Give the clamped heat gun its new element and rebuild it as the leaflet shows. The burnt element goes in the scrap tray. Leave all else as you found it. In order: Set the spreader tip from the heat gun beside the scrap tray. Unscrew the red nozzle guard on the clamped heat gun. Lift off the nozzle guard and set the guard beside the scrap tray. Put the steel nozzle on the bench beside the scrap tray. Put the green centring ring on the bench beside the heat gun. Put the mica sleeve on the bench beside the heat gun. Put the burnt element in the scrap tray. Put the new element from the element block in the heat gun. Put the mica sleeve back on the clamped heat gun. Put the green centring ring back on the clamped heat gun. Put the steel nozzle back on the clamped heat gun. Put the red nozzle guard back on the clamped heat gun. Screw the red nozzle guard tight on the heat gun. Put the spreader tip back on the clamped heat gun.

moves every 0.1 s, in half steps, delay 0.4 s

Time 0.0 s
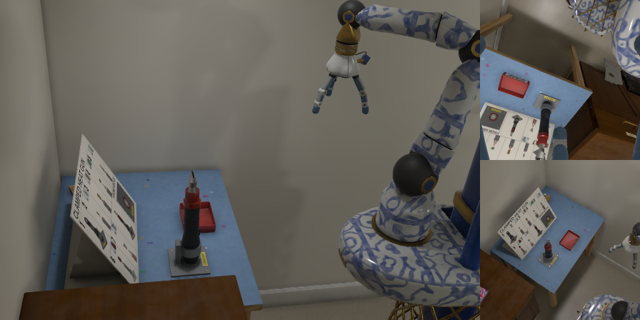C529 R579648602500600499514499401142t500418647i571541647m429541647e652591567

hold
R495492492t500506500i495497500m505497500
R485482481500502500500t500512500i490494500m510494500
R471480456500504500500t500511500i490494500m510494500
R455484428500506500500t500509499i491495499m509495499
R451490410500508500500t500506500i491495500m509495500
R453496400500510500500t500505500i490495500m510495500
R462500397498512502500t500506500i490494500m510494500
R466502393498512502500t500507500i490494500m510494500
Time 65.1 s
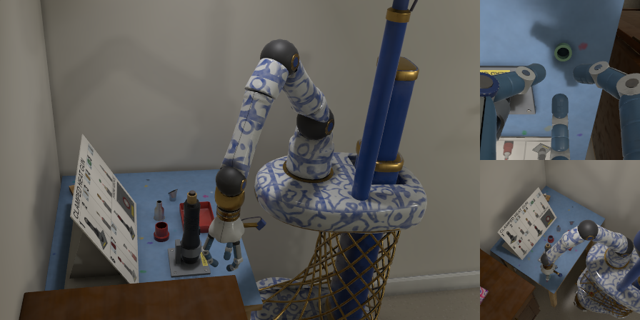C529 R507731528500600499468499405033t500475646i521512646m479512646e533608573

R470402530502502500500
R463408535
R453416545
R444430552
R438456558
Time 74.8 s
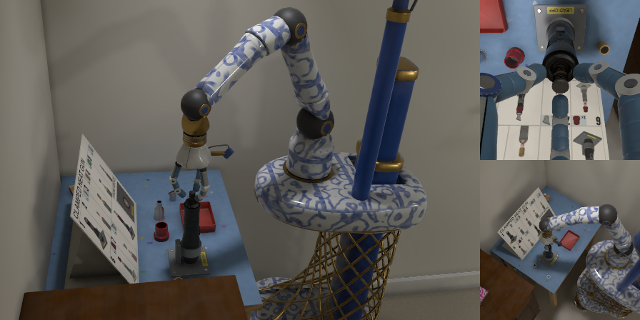C529 R484696551500600500468500405032t500476646i521512647m479512647e538593596

R500500500t500505500i495497499m505497499
Rt500505500i495497499m505497499
Rt500505500i495497500m505497500
Rt500505500m504497500
Rt500505500i501501500m499500500
Rt500504498i494496497m507496497
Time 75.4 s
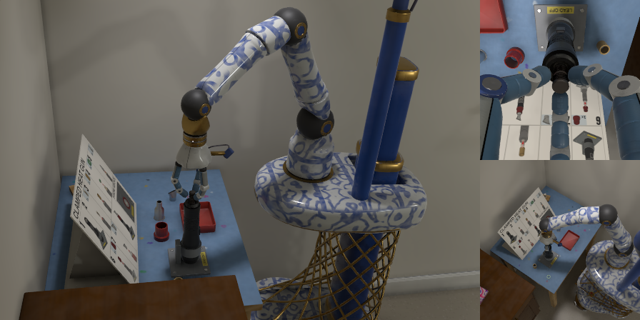C529 R484696551500600500468500405020t500482646i515509647m484509647e538593596

Rt500513492i481489488m519489488
Rt500521486i471483478m529483478
Rt500523485i470483476m530483476
R500496500
R500484500
R500470500
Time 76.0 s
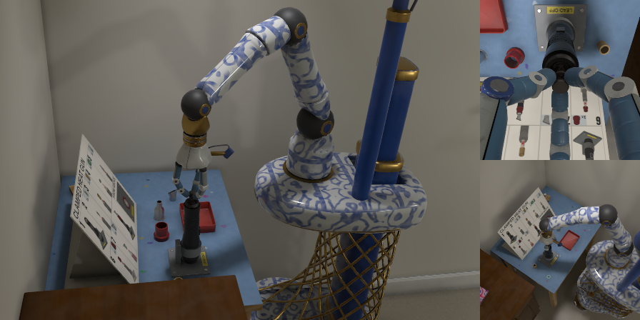C529 R484696550500600500468500405011t500487646i512507646m488507646e538593596

R500464502500502500500
R500462504500504500500
R501466518502510500500
R501478536504518500500
R503504562508534503500
R502528582512548505500
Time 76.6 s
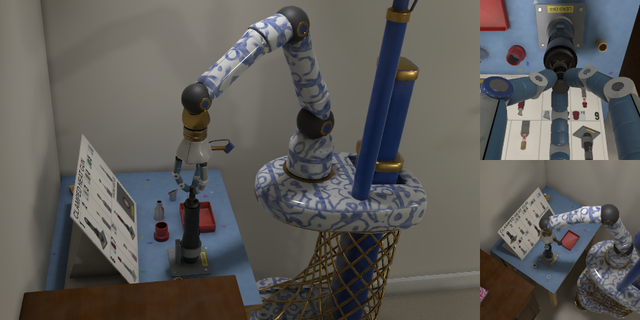C529 R484691551500600500467500406010t500488645i512506646m488507646e540592597

R503548592514562507500
R503560588513570509500
R504570585513576513500
R502574580515578515500
R502578574515578517500t500521487i470484477m530485477
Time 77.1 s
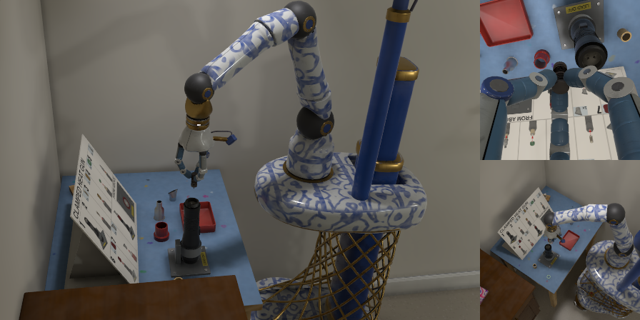C529 R484689563499600505445504416010t500488645i512506646m488507646e545590602

R503584570514576521500
R503588564512572523500
R502592556510566523500e461536437
R501588540509552519500
R500580526507538515500
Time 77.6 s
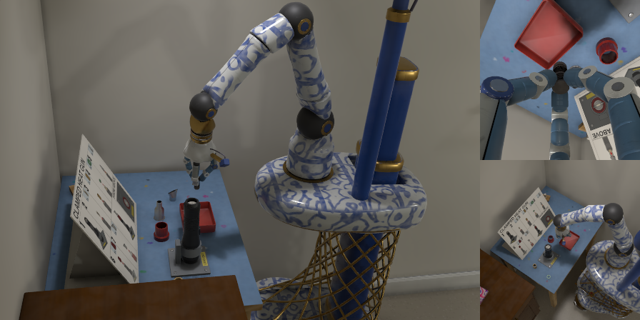C529 R485707586496598520404502471010t500488645i512506646m488507646e542591600

R501562514503524510500
R500542504502512506500
R500522500
R500508500500500502500
R500500500
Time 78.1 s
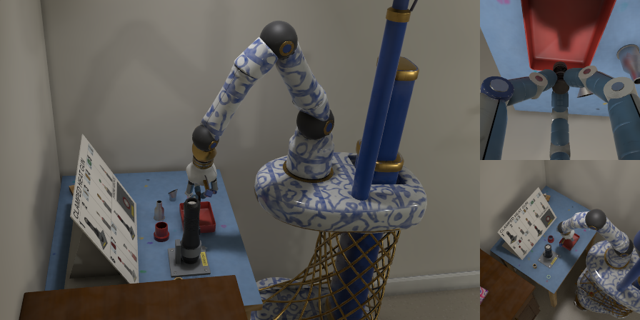C529 R486730599494594532404486523010t500488645i512506646m488507646e531601585

hold
R500500502
R497500514500504500500
R492500525500508500500
R490498529500510500500
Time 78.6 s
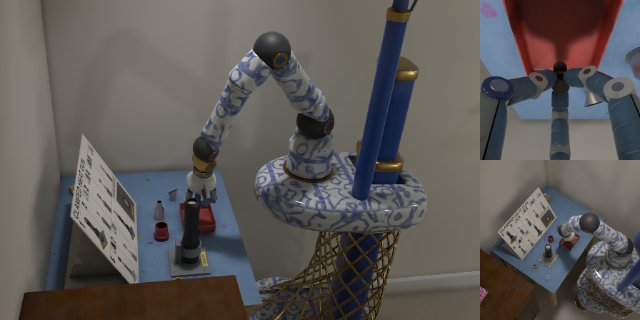C529 R485736600493594533406483529010t500488645i512506646m488507646e528605580

R492498525500510500500
R497500516
R500500506
hold
Ri470485476m531485476
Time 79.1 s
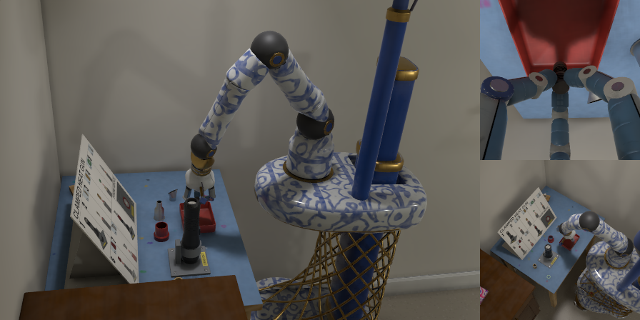C529 R484736604495594534407483533010t500488645i512506646m488507646e526605582

R500502500
R498510506
R495520512
R495526516
R497528514
R497526508
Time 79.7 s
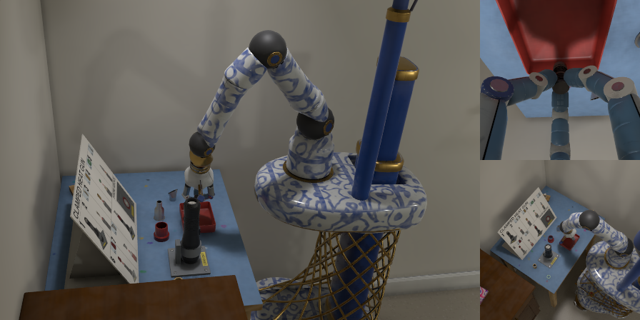C529 R484736606495594534408483535010t500488645i512506646m488507646e525606583

R500522504
R500512500
R500504500
hold
hold
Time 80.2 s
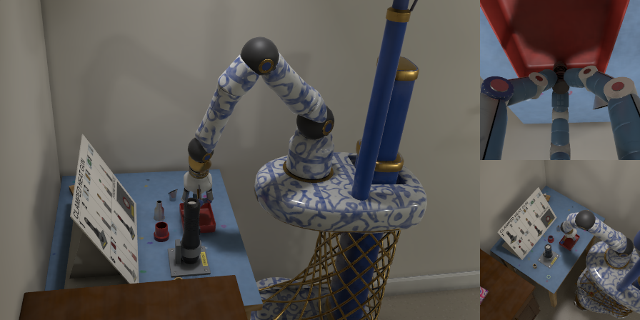C529 R483743609496594534408483535010t500488645i512506646m488507646e520610581

Rt500516491i476489484m524488484
Rt500506498i491496496m509496496
Rt500499500i501500500m500500501
Rt500499500i501500500m499500500
Rt500498500i501501500m499501500
Rt500498499i501501499m499501499
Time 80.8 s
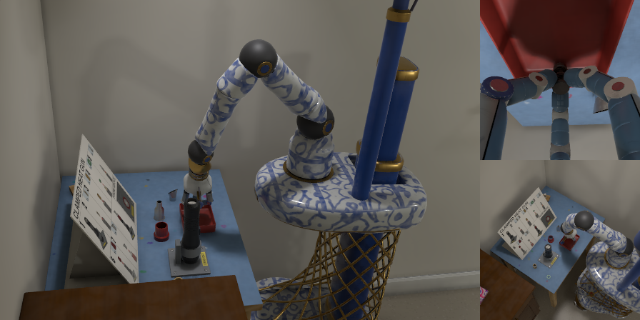C529 R483744609495594534408483535010t500488645i512507646m488507646e520611581

Rt500494500i504503500m495503500
Rt500492501i507505500m493504500
Rt500493501
Ri504502500
hold
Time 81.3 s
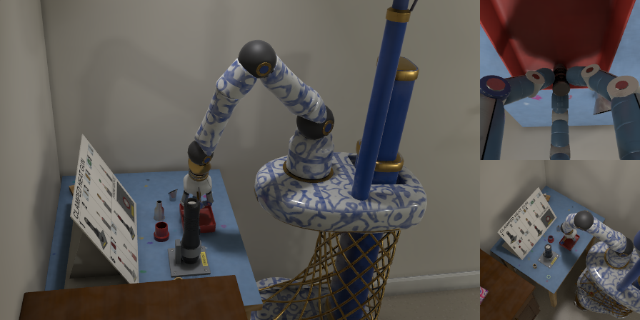C529 R483744609495594534408483535016t500485645i515508646m486508646e519611581

Rt500499500
R500498500
R500494500
R500490500
R500480500
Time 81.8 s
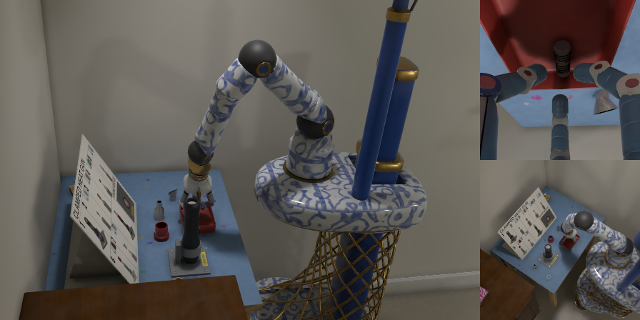C529 R483744609495594534408483535031t500477646i521512646m479512646e519611581

R500470504
R491468519500496500500
R477472540498490498500
R457476561498480498500
R444478576498474498500
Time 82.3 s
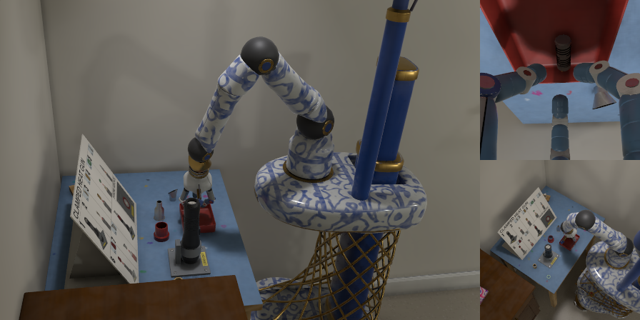C529 R483741609495594534408483535032t500476646i521512646m479512646e521610582

R434480579496468498500
R430484577496466500500
R429486569498464500500
R425486561498464500500
R424488552498462502500
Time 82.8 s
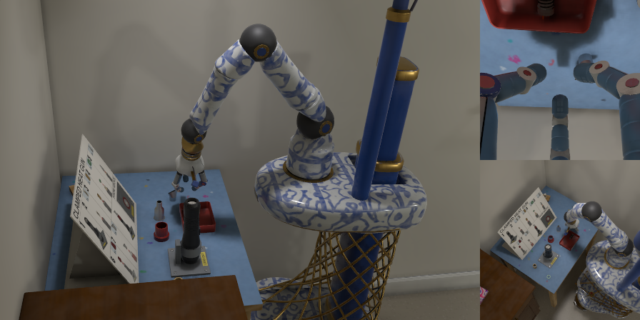C529 R473735623492595531403485520032t500476646i521512646m479512646e519605594

R424490545498462502500
R425490537500462502500
R421490532500462502500
R420494526500462504500
R418494520502462504500
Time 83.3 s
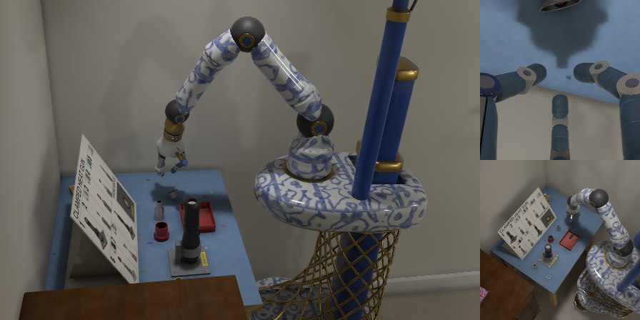C529 R453731639483596524402486488032t500476646i521512646m479512646e513606614

R417494512502462504500
R415496506502462506500
R414496502504464506500
R410496495504464506500
R407500485504464506500
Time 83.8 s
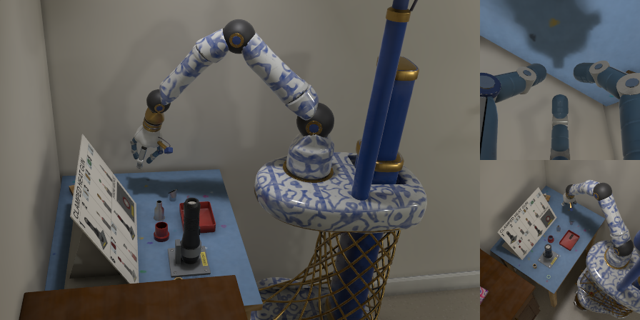C529 R432729646475595517412485455032t500476646i521512646m479512646e507612629

R401502479505464508500
R402504469505466508500
R406506463505470508500
R419510462504476506500
R438514465504482506500
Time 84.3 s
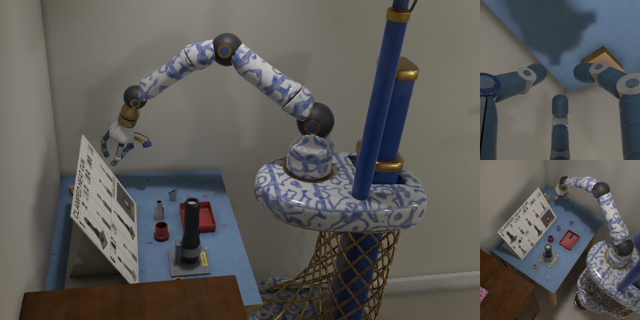C529 R408728645466594509432483428032t500476646i521512646m479512646e499625638

R464518475
R481520483500496504500
R493514491500498502500
hold
hold
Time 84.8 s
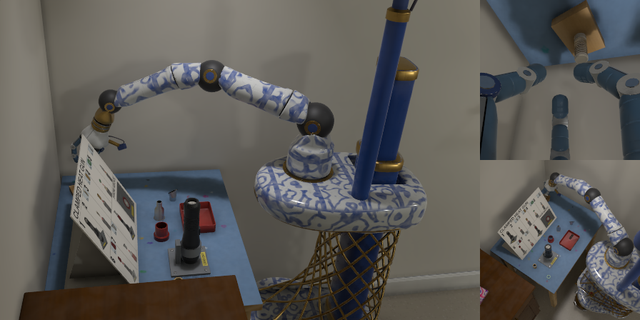C529 R387731637461592504451483415032t500476646i521512646m479512646e489646636

hold
R500502494504488500500
R501506490510476499500
R501508486512470497500
R499510486514468497500
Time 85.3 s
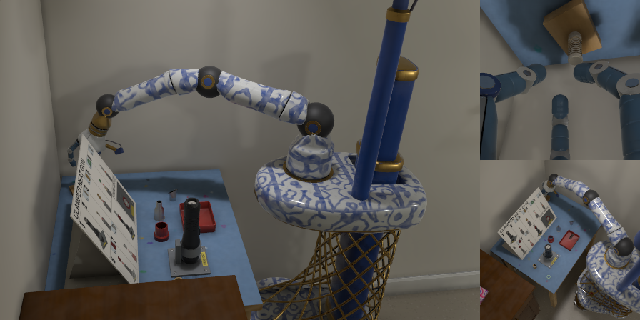C529 R385733636460591504452482414032t500476646i521512646m479512646e488650634

R499512486512470497500
R501516488510474497500
R500522494506486498500
R500528498502494500500
R500528500
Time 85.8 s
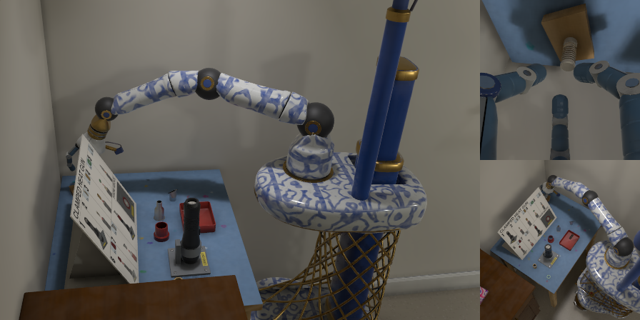C529 R385735633460592503473492404032t500476646i521512646m479512646e487651634

R500526502
R500516500
hold
hold
hold
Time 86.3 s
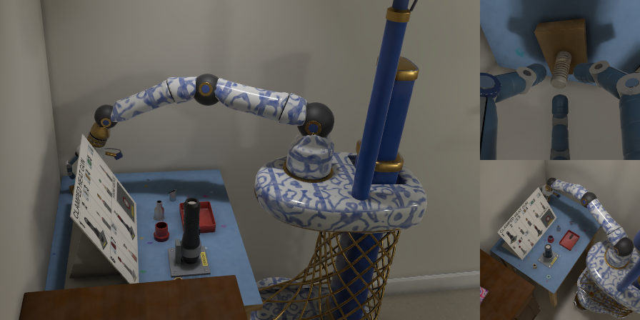C529 R385742632461592503482495402032t500476646i521512646m479512646e487656633

hold
Rt500502500i498500500m502499500
Rt500504500i496498500m504498500
Rt500504500
Rt500504500i497498500m504498500
Rt500504500i496498500m504498500
Rt500504500m504497500
Rt500504500i496498500m504497500
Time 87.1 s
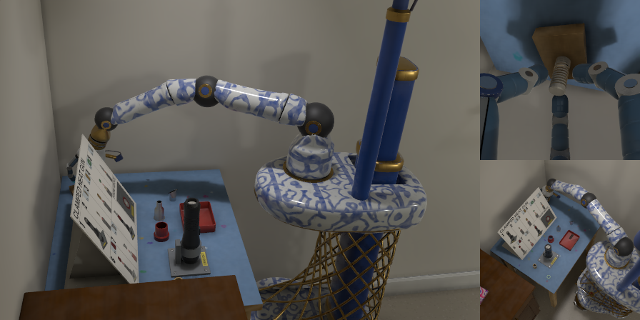C529 R385743631461592503482495402027t500479646i519511646m481511646e486657633

Rt500504500i496498500m504497500
Rt500500501i496498500m504497500
Rt500501500i499499500m502499499
Rt500510495i488493493m513493492
Rt500520488i478487484m524487483
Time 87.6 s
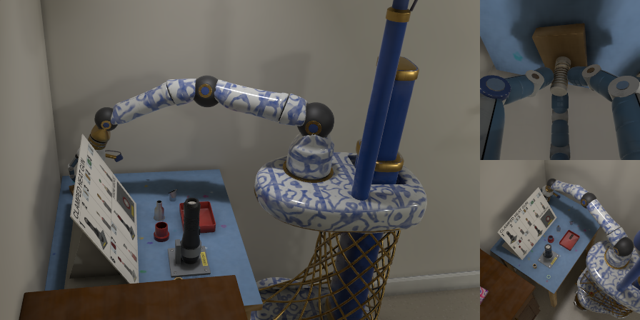C529 R385743632461592503482495402016t500484646i514508646m486508647e486657633

R500498500t500525484i471483476m530483476
R500484500i472483477m528484478
R500468500t500523486i472483478
R506446502500496500500m527484479
R512430501500492498500
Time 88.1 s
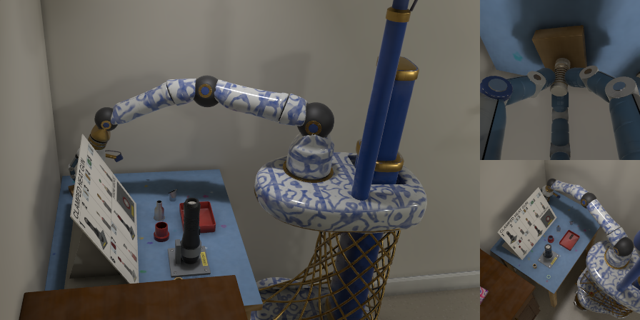C529 R385743631461592503482495402011t500486646i512507646m489507645e486657633

R530416500500488496500
R548410498500484494500e538410533
R566410497502480494500e549402538
R577420494502478494500
R585430486500474494500
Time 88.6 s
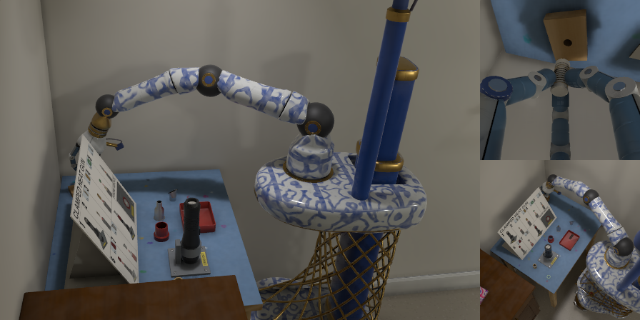C529 R387730632461592501486496401011t500487645i512507646m489507645e488649634

R592436483498472494500
R596444477498472494500
R596450471500470494500m526483480
R597456463500468494500
R595460459498468494500
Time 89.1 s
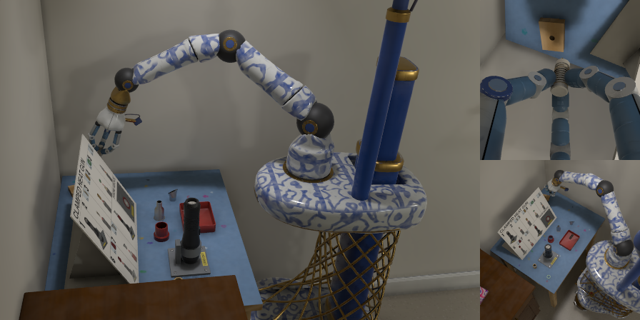C529 R406709629464593496506498400010t500487645i512507646m489507645e502624642

R594464453498468494500
R594468447498466494500
R591472441498466496500
R589474436496466496500
R585478430496466498500
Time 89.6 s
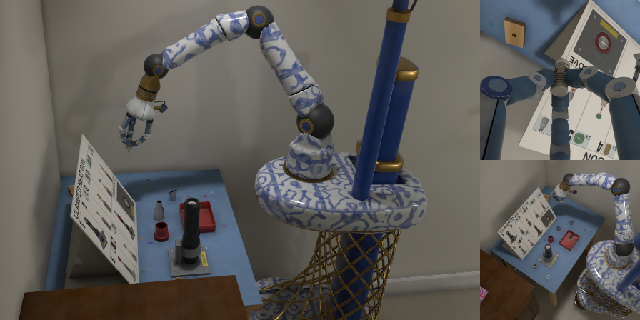C529 R431697620469594487532498405010t500487646i512507645m489506645e521606646

R582480424496466498500
R576484419496468498500i473482478e535482493
R573486413494468500500
R567488411494470500500
R563490406496472500500
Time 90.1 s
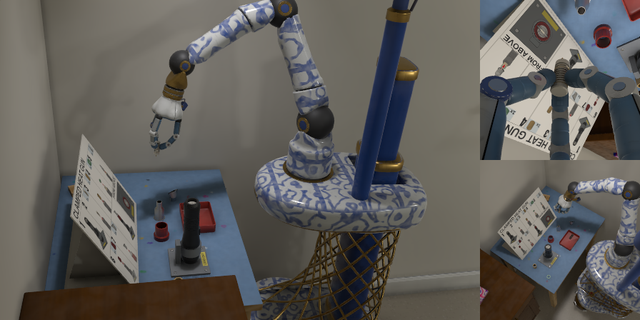C529 R455690603475594478558497419010t500487646i512507645m489506645e537595644

R557494402496474502500
R552498400494476502500
R544500399494478502500
R538502399494480502500
R529506412496484502500
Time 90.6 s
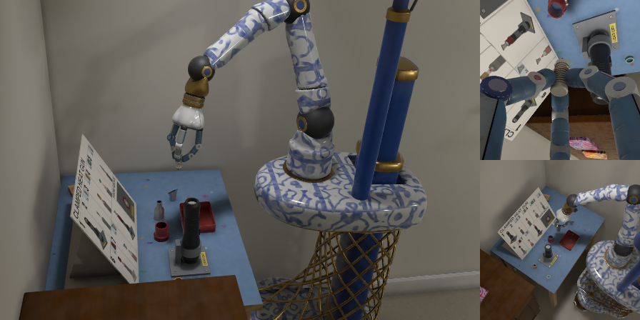C529 R473687580481594471578496437010t500486646i512507645m489506645e544591639

R519512429496488502500
R509516455
R506518476498496500500
R503512492
Ri473481477m525484480
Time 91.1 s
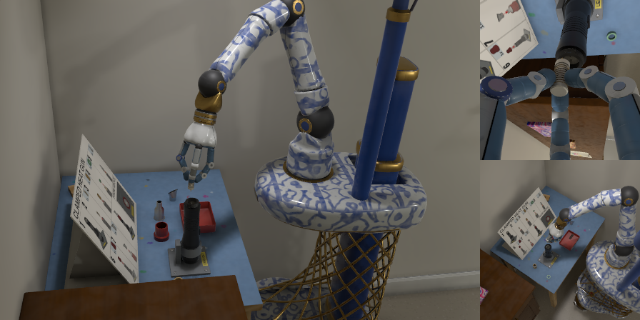C529 R483689555485592465587496451010t500486646i512507645m489506645e540591632

R500500500
hold
hold
R498498498508500499500
R496498496516500495500
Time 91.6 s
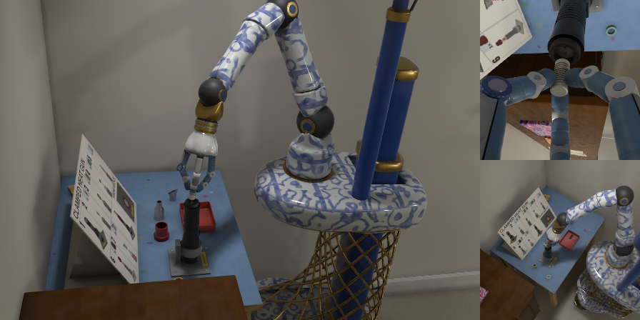C529 R484692551486592464589495454010t500486646i512507645m489506645e535592629

R496498494521500494500t500523485m525484481
R498500494521500494500
R500504496514500495500
R500510498
R500514502
R500512500
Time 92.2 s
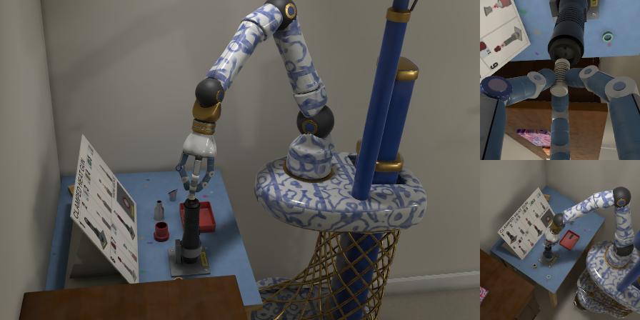C529 R484692550489595472589497454010t500486646i512507645m489506645e533593625

R500508500
hold
hold
hold
R500492500m524483482
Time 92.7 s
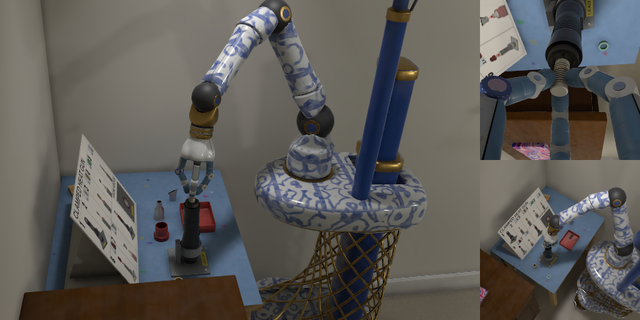C529 R484694550491597478589498454010t500486645i512507645m489506645e530594622

R502486500
R502496500
R500510500
R500518500
R500518500
R500510500
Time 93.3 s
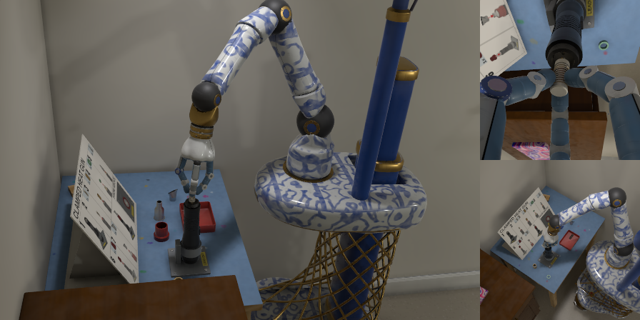C529 R484693550491597478588497453010t500486645i512507645m489506645e531594622

hold
R500500500
hold
hold
R500504500
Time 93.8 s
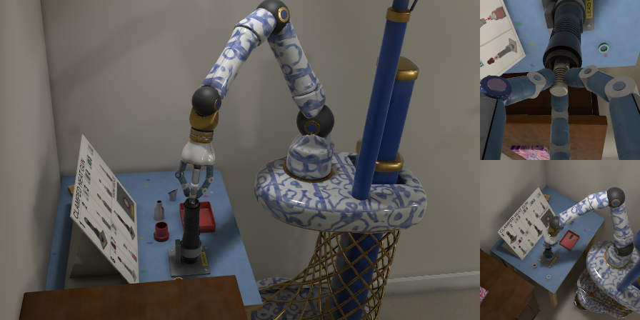C529 R484697550491597478588497453010t500486645i512506645m489506645e529595621

R500508500
R500510500
R500514500
R500516500
R500518500
Rt500523486i473485479m528485478
R500516500
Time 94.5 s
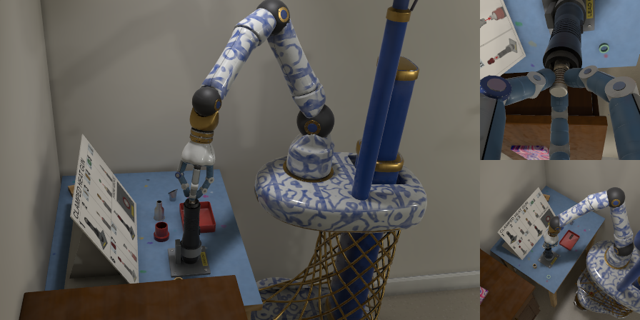C529 R484697550491597478588498453010t500486645i512506645m489506645e529595621

R500508500
R500500500
R500496498
R500494498
R500492500
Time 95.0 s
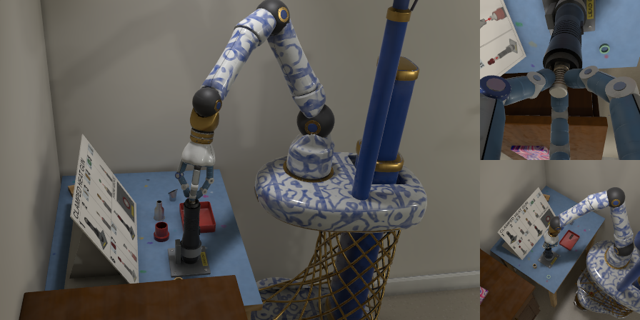C529 R484697550491597478589498454010t500486645i511507645m489506645e529595621

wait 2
Rt500518491i478488485m521488486
Rt500506497i492495496m508495496
Rt500499500i501500500m499500500
Ri501501500m499501500
Rt500499499i501501499m499501499
Rt500498499i500501499m498501499
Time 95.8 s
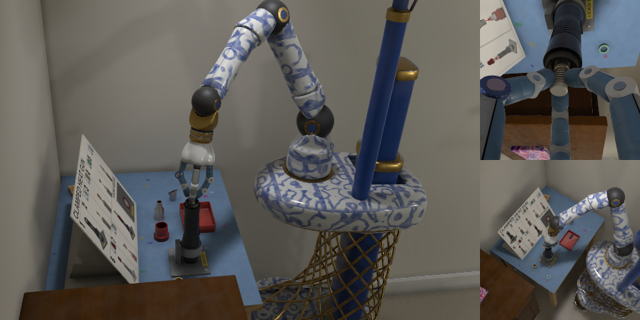C529 R484697550491597478588497453011t500486645i512507645m490506645e529595622

Rt500494500i504503500m494504500
Rt500490501i509505500m490506501
Rt500492501
Ri505503501m494503501
hold
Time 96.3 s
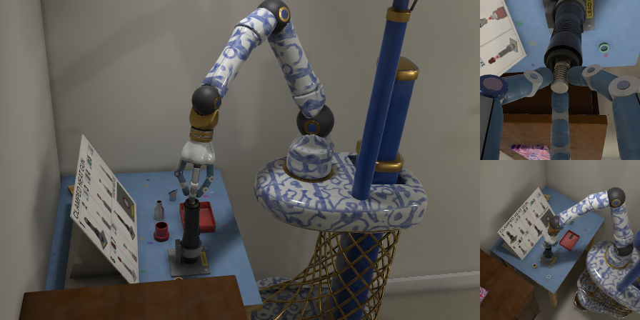C529 R484696550491597478588498453016t500483645i515508646m488507645e529594622

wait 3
R500498500m499501500
R500494500
R500488500
R502476500
R504464498500502500500
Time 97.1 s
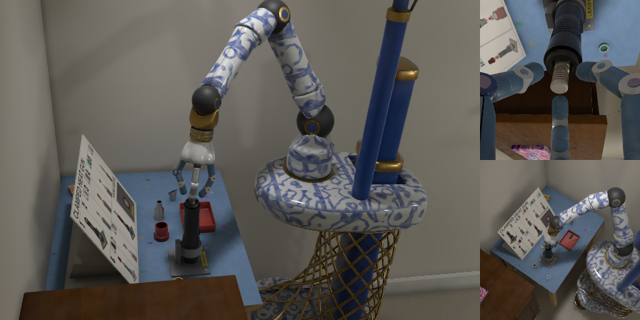C529 R484696550491597478588498453037t500474646i523513647m478513646e529594622

R517460491500510498500
R534464480500520494500
R559478462501536490500
R576496448501552488500
R573520435501562486500
